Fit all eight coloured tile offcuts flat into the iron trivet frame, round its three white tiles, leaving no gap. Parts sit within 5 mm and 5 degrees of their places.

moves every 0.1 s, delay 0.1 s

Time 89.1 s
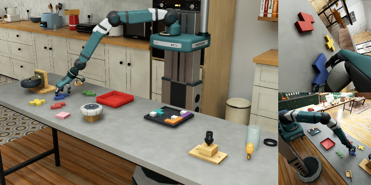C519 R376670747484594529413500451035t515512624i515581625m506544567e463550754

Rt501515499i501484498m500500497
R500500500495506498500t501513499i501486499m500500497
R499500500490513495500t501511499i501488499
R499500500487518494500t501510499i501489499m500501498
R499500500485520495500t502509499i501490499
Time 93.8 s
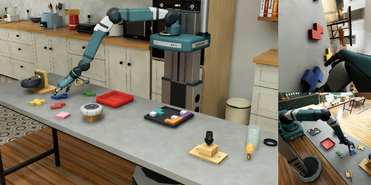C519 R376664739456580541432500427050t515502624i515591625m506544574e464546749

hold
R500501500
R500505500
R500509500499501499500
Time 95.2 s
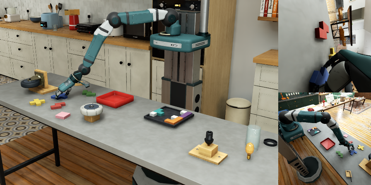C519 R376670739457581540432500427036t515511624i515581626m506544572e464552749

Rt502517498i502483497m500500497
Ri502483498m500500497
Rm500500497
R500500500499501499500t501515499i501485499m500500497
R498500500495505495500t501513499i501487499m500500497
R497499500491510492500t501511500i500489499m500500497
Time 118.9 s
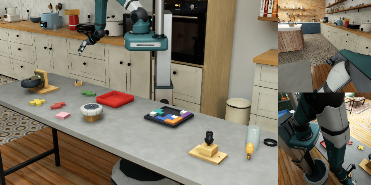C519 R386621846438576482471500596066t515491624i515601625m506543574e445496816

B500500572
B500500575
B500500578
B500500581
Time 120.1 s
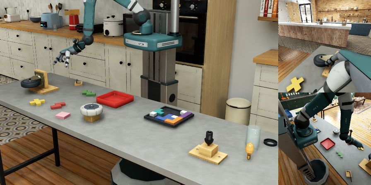C519 R378620743466576445415500553066t515491624i515601625m506543574e441496760

B500500579
B500500576
B500500572
B500500567
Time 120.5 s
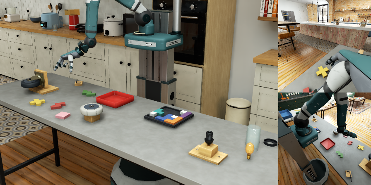C519 R390620712480576439405500532066t515491624i515601625m506543574e448496743

B500500563
R500500500 B500500558
B500500553
B500500548
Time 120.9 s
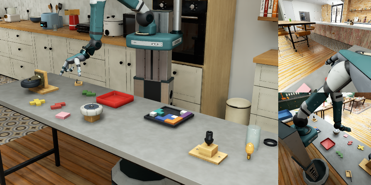C519 R406620690491576436401500514066t515491624i515601625m506543574e456496732

B500500542
R499500500 B500500536
B500500528
R500500501 B500500522
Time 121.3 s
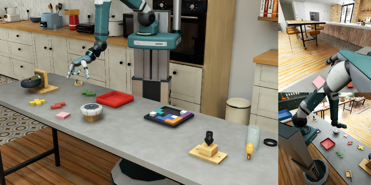C519 R417620678499576436400500502066t515491624i515601625m506543574e462497725

R500500501 B500500515
B500500509
hold
hold
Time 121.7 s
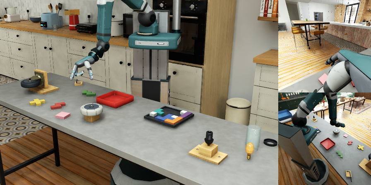C519 R422621674501576436400500498066t515491624i515601625m506543574e464496724

hold
R495500498505497500500t500508501i500491500
R490502495511493501500i500490500
R484506492517489502500
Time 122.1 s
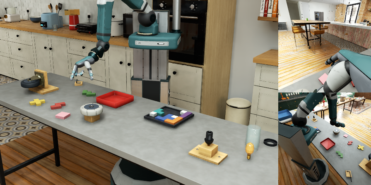C519 R420621673503580440400500495060t516495624i515596626m506543574e464496724

R480511490521484503500t500504500
R478516490523480505500t500504500
R479519490523477506500
R481523490521476508500i500496500
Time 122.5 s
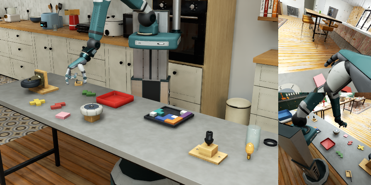C519 R412627670509595469405499469051t516501625i515591625m506543574e461500723

R482525490519475510500t500507500i500490500m500500498
R483528491517474511500t500502500i500497500m500500501
R485530492516473513500t499500500i500504500m500500501
R486534492514474514500
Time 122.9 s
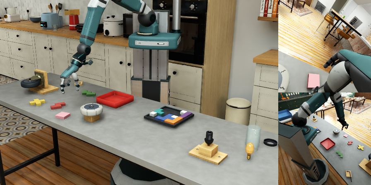C519 R404639667501600499423500436044t516505625i515585625m506543574e456512718

R486537493512475515500
R488539494510478514500
R490539495507482513500
R494533497504488509500
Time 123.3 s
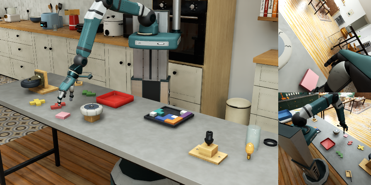C519 R398655665479597513450501413048t515503625i515590625m506543574e452528713

R497524499502494505500
R498512499500498503500
R500504500
R501500500500500500500
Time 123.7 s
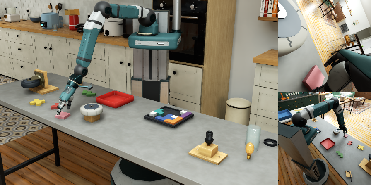C519 R396663664470595514458500409048t515503625i515590625m506543574e451534712

hold
hold
R498503502
R496505504
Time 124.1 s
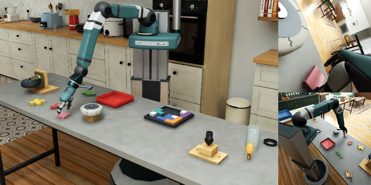C519 R396664664471595514458500409048t515503625i515590625m506543574e450535712

R496506505500501501500
R497506504
R499508502
R500511500t501504500i500494500
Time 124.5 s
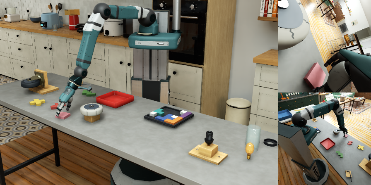C519 R394666666470594514457500410048t515503625i515590625m506543574e449538713

R500509500t501510500i500488500
R500506500t500510500i500488500
Rt500510500i500488500
Rt500498500i500499500
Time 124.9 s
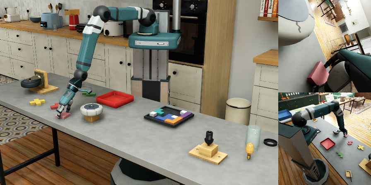C519 R394670666470594514457500410037t515511625i515581625m506543574e449540712

Rt501504500i501493500m500500499
Rt501510499i501488499m500500497
Rt501515499i501484498
Rm500500497
Rt501516498i502482497m500500497
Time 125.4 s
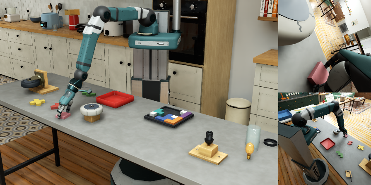C519 R394670666470594514457500410035t515511625i515580625m506544570e449540712

Rm500500497
Rm500500497
R500500500501499501500t500514498i501485498m500500497
R501501500502494505500t501511499i501488499m500500497
R502501500504489509500t500509499i501490499m500500497
R503501500504488511500t500508499i501492499m500500497
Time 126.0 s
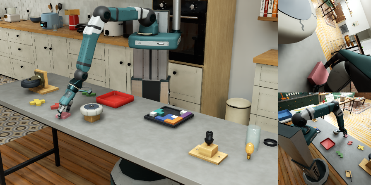C519 R394670666465592514463500407036t516510624i515579625m506544566e449540712

R502501500503490510500t500507500i501493500m500501498
R501501500502494506500t500506500i501494500
Rm500501501
Rt500505500i501495499
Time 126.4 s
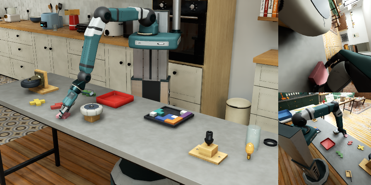C519 R395670666452587513474500403037t516510624i515580626m506544564e450541711

Ri500495499m500500502
Rt500507500i501493499m500499502
Rt500514499i501487499
R501498501t501520498i502481497m500500499
R503488505
